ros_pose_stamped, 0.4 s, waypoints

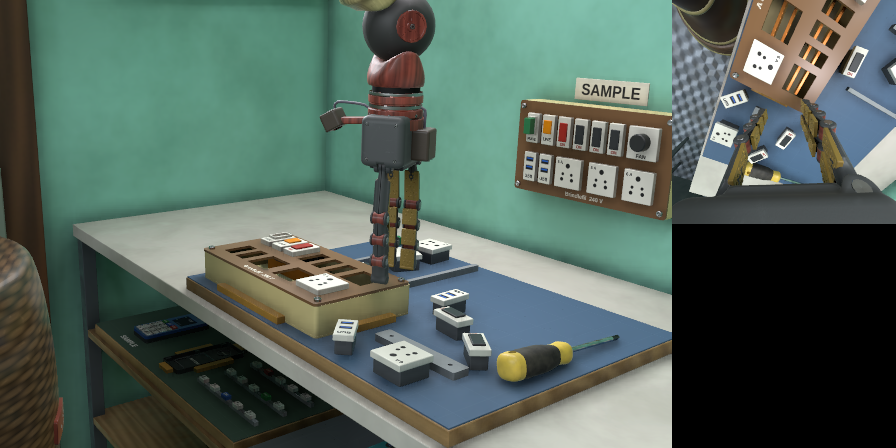R 591 47 103, 1 2 -100, 60 80 2, 55. Camera 304 -818 380, 24 94 -25, 97 -24 2
pose: {position: {x: 0.5909, y: 0.0471, z: 0.1035}, orientation: {x: 0.318, y: 0.948, z: 0.008, w: 0.000}}
gripper: {position: 0.0548}

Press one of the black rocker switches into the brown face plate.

pose: {position: {x: 0.6463, y: -0.0864, z: 0.0941}, orientation: {x: 0.121, y: 0.993, z: 0.001, w: 0.006}}
